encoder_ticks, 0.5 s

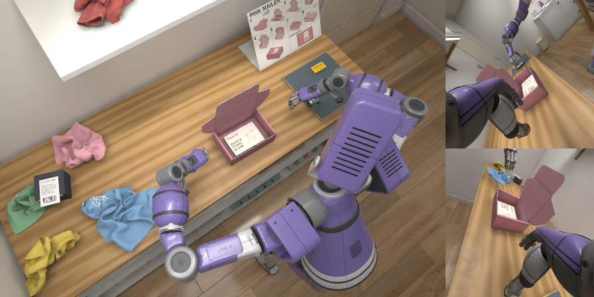R joints 53 78 -33 110 99 -57 -36, 441 -301 927, 0 0 -100, 57 82 0, 86, tips 15 -3 125, 21 99 126, 4 98 125, -13 98 122. L joints 122 80 -102 109 -51 52 102, 455 251 997, 27 -14 -95, -5 99 -16, 41, tips 15 -19 124, 21 -75 126, 4 -75 125, -13 -76 121. Torso joints 432. Base. Camera 31 455 2212, 32 -24 -92, -57 -82 2
2652,2937,1667,3295,3173,1402,1636,86,15,-3,125,21,99,126,4,98,125,-13,98,122,3439,2958,888,3287,1464,2640,3209,41,15,-19,124,21,-75,126,4,-75,125,-13,-76,121,432,0,0,2048

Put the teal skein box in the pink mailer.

2654,2937,1711,3054,3358,1171,1190,77,15,5,125,21,94,126,4,94,125,-13,94,122,3439,2958,888,3287,1464,2641,3209,41,15,-19,125,21,-76,126,4,-75,125,-13,-76,121,432,0,0,2048
